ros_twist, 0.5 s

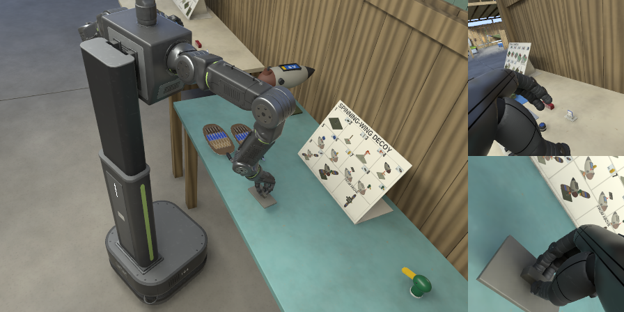R 179 -476 870, -6 -16 -98, 95 -32 -1, 7, tips 12 28 105, 21 47 106, 6 48 105, -8 34 49, -18 35 44. L 545 428 1086, 58 -22 -79, -66 -69 -29, 50, tips 12 -7 104, 20 -70 105, 6 -70 105, -8 -34 55, -18 -33 50. Base. Camera -623 -980 1888, 57 47 -67, 69 -72 8

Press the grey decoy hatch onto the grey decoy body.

right_twist: {linear: {x: -0.001, y: 0.000, z: 0.008}, angular: {x: 0.00, y: 0.00, z: 0.00}}
right_gripper: {position: 0.000}
right_thumb: {thumb_x: 0.000, thumb_y: 0.000, thumb_z: 0.000}
right_index: {index_x: 0.000, index_y: 0.000, index_z: 0.000}
right_middle: {middle_x: 0.000, middle_y: 0.000, middle_z: 0.000}
right_ring: {ring_x: 0.000, ring_y: 0.001, ring_z: -0.003}
right_little: {little_x: 0.000, little_y: 0.000, little_z: 0.000}
left_twist: {linear: {x: 0.000, y: 0.000, z: 0.000}, angular: {x: 0.00, y: 0.00, z: 0.00}}
left_gripper: {position: 0.050}
left_thumb: {thumb_x: 0.000, thumb_y: 0.000, thumb_z: 0.000}
left_index: {index_x: 0.000, index_y: 0.000, index_z: 0.000}
left_middle: {middle_x: 0.000, middle_y: 0.000, middle_z: 0.000}
left_ring: {ring_x: 0.000, ring_y: 0.000, ring_z: 0.000}
left_little: {little_x: 0.000, little_y: 0.000, little_z: 0.000}
cmd_vel: {linear: {x: 0.000, y: 0.000}, angular: {z: 0.002}}
